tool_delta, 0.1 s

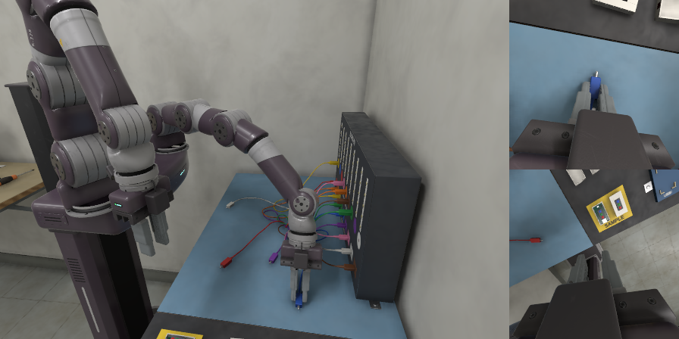R -199 332 430, 5 100 -2, -46 0 -89, 26. L 93 545 498, -7 93 -37, -98 0 19, 15. Base. Camera 562, -1 40 92, 100 3 0

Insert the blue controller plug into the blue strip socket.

R500500500 L499500503500500500485 B500500500
